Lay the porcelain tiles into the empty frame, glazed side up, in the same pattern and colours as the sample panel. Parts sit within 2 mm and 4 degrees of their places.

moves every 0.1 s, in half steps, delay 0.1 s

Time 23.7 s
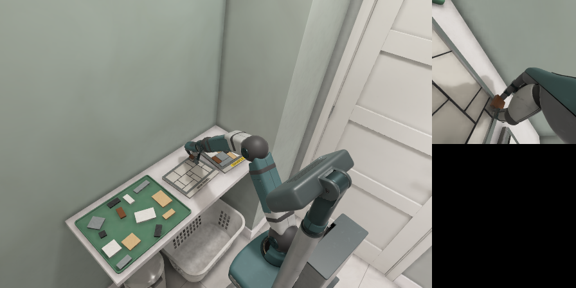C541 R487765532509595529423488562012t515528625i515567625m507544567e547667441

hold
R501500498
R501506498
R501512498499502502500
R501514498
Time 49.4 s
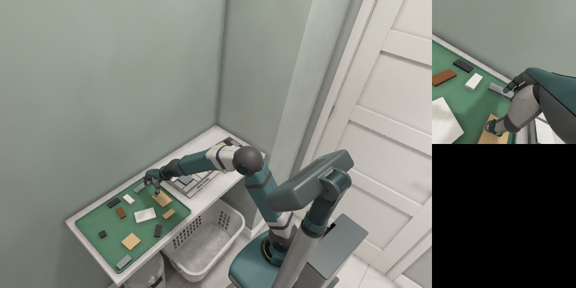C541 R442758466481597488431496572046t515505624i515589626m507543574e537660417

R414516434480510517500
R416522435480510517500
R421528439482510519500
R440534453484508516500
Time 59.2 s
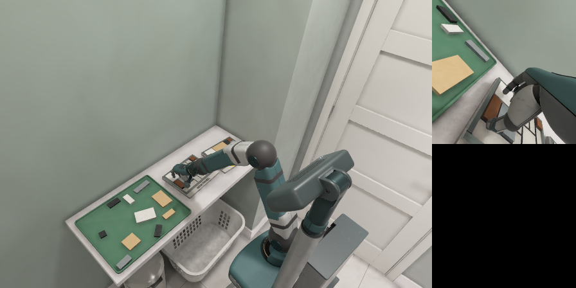C541 R474764486494599513422488562041t515508625i515585625m507543573e549655421

R490486499498498499500t500510500i500488500
R474472497
R446468496494496501500t500510500
R420474493490496499500t500498500i500498500
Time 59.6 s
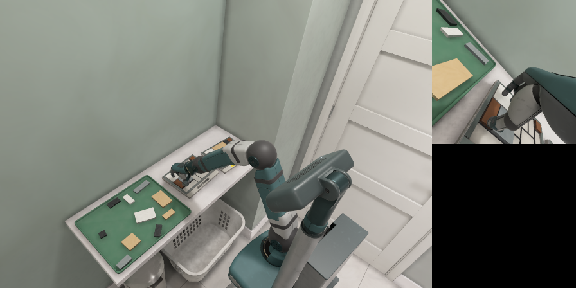C541 R471762485495599512422489561030t515515625i515577626m507543574e549655420

R401484493488496498500t500502499i501495499m500500499
R397492492490496499500t500503500i500499500m500500501
R396502491490498499500t500504499i500496499m499500500
R397510490490498499500t500503500i500502500m500500501
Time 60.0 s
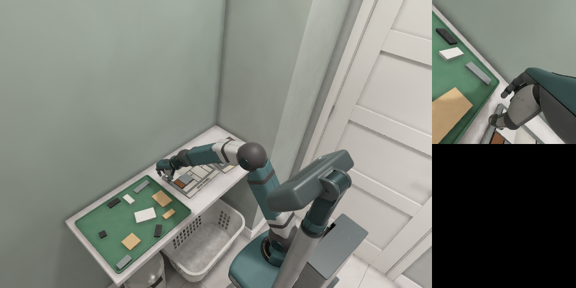C541 R453758484496600504420494560025t515518624i515571625m507543573e540660422

R398522491490498499500
R408532491492500501500
R435540493494500501500
R464540496
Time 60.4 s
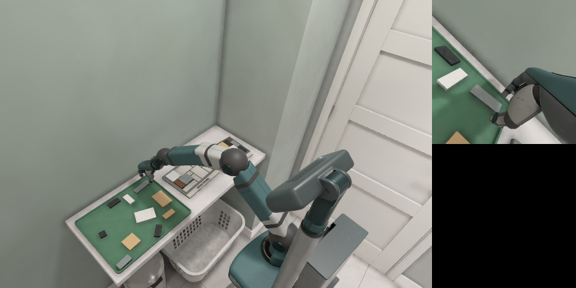C541 R432762482497600497419499559023t515521624i515573625m507543574e526672427

R484524497
R496508499
hold
R503500500500500500500
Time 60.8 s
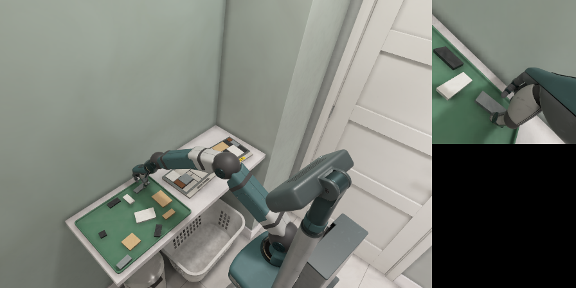C541 R427768482497600496419500559023t515521624i515573625m507543574e522677428

R500502500
R500508500
R500516500
R501520498
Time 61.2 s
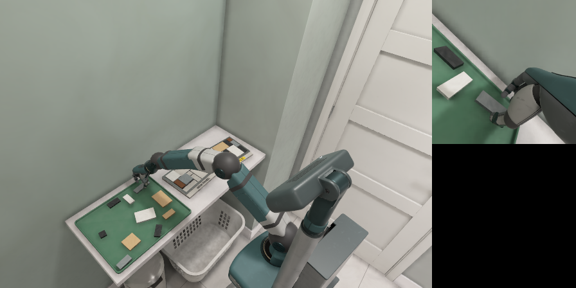C541 R427768481497600496419500559023t515521624i515573625m507543574e522677428

R501518498
R500510500
hold
hold
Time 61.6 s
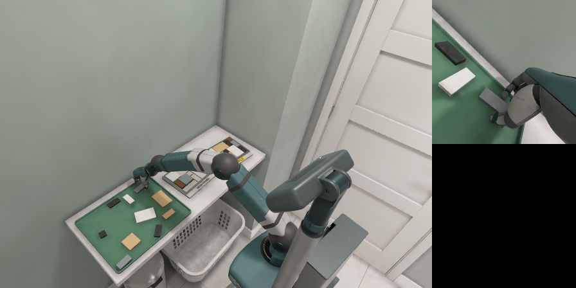C541 R427772481497600496419500559023t515521624i515573625m507543574e521679428

hold
Rt500511500i500490500
Rt500512500
Ri500489500
Rt500500499i500500499
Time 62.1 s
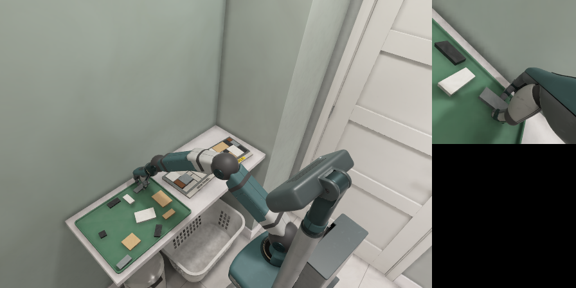C541 R427772481497600496419500559012t515528625i515567625m507543574e521679429

Rt501501499i501498499m500500497
Rt501505499i501496499
Rt500507499i500494499m500500497
Rm500500497
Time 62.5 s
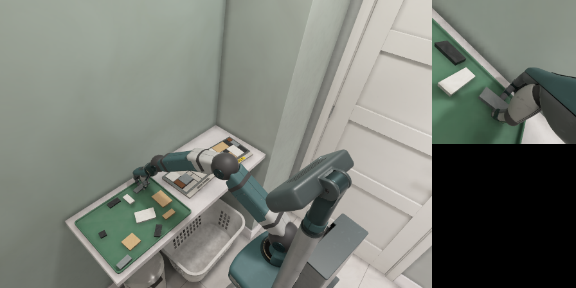C541 R427772481497600496419500559012t515528624i516567625m507543572e521679429

Rm500500497
Ri501494499m500500497
R501500498504494498500
R498500496509484495500
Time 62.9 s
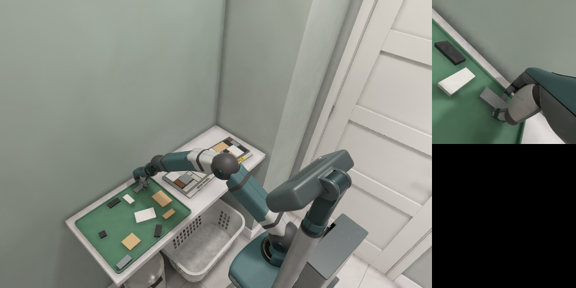C541 R427772481497600496419500558012t515528625i515566625m507543568e521679429

R498500493513476490500
R498502493516474490500
R498502493518474491500
R498500493518472491500
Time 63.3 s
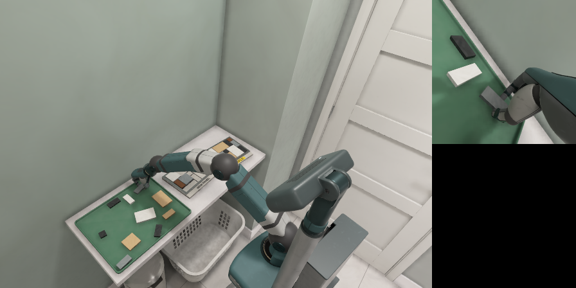C541 R427772481503600506410500544011t515528625i515566625m507543568e521679428

R498502493519474493500
R501502493518474494500
R501502493518474494500
R501502493519474495500
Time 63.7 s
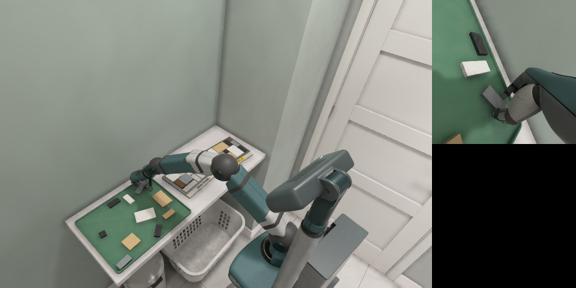C541 R427772480505598520403500526011t515529625i515566625m507543568e520678427

R500500497511486499500
R500496500493508502500
R499492504481524505500
R501488506478530505500
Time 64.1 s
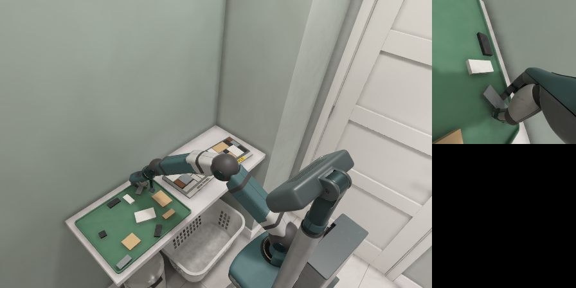C541 R427772479505597525402500520011t515529625i515566625m507543568e521677426

R509478505482528506500
R520462504488520505500
R543454505493514505500
R575454507497512503500
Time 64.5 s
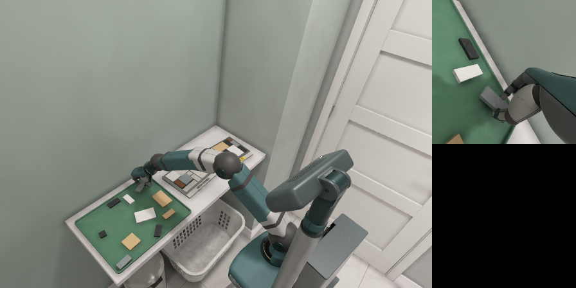C541 R430766480504599510408499539011t515529625i515566625m507543568e523675426

R599464509500512503500
R610474508502512504500
R610484508502512501500
R612492510502514501500
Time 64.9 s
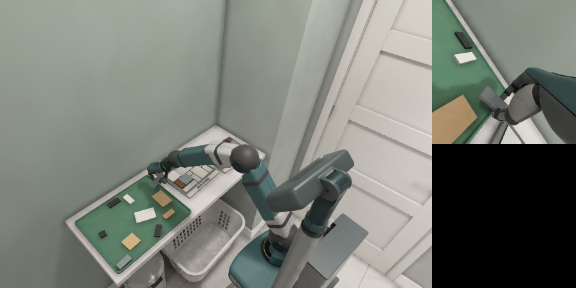C541 R450759481502599511412496547011t515529625i515566625m507543568e536663422

R612498512502516501500
R615504512502516501500
R608512511502516501500
R598520511502516501500
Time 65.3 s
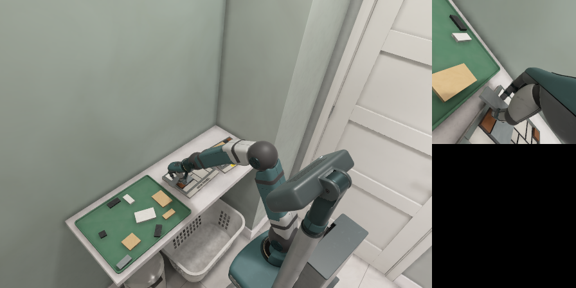C541 R470759483501599511417494555011t515529625i515566625m507543568e549654418

R576526509502512501500
R547528506500508500500
R525522505
hold
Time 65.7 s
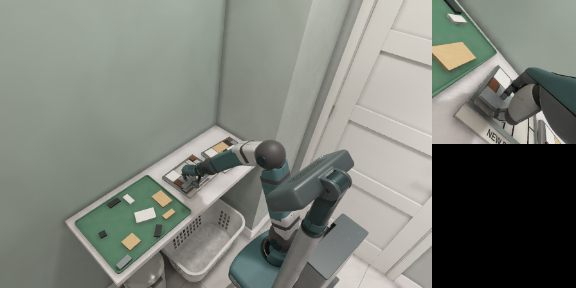C541 R486764484500599512423493563011t515529625i515566625m507543568e555652417

hold
hold
hold
R502504501
R502510501500500500500
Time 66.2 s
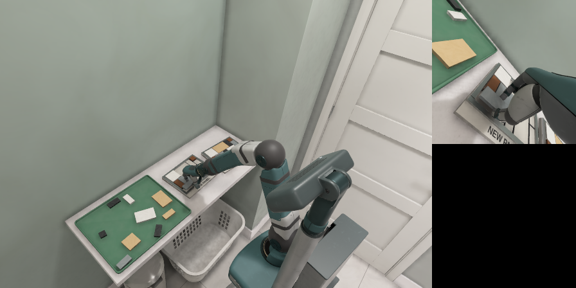C541 R487765484501599512423493563011t515529625i515566625m507543568e555652418

R500512500
R500508500
R500504500
hold
